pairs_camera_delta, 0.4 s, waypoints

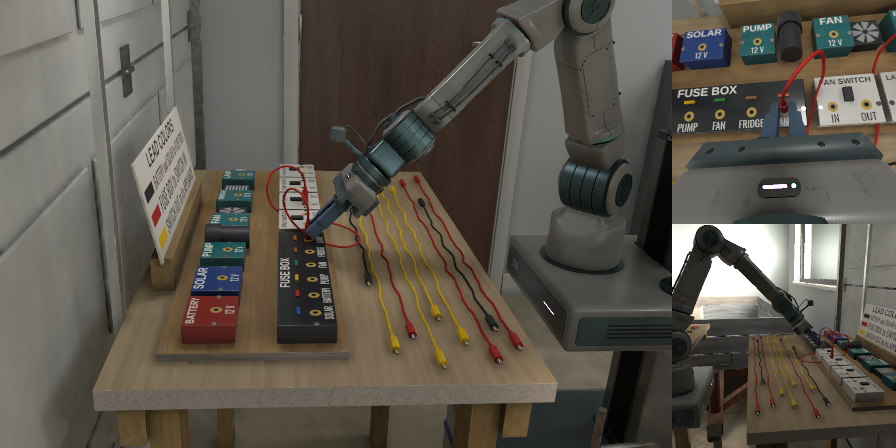R -38 7 1155, -71 68 20, -8 -36 93, 12. Base. Camera 1266, 3 -93 -36

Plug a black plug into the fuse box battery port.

position x=+0 y=-1 z=+1 rotation rx=+0.2 ry=+0.2 rz=+0.1 grip=+10 | base forward=+0 left=+0 turn_left=+0.0
